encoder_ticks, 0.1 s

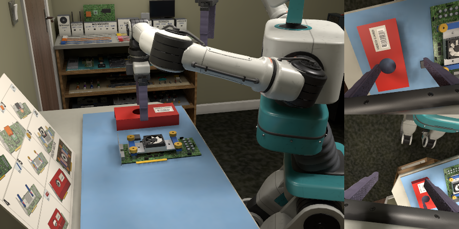R joints 145 38 -106 106 -44 98 -115, 339 -155 1126, 0 0 -100, 0 100 0, 128. L joints 105 17 -100 79 -74 88 -95, 508 65 932, -1 0 -100, -42 91 0, 121. Torso joints 297. Base. Camera 137 1061 1393, 24 -88 -41, -97 -26 0
3702,2479,838,3252,1548,3161,737,128,3245,2245,911,2943,1200,3049,961,121,297,0,0,2048

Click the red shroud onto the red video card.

3702,2479,838,3251,1548,3161,736,128,3235,2177,915,2886,1199,3047,998,128,297,0,0,2048
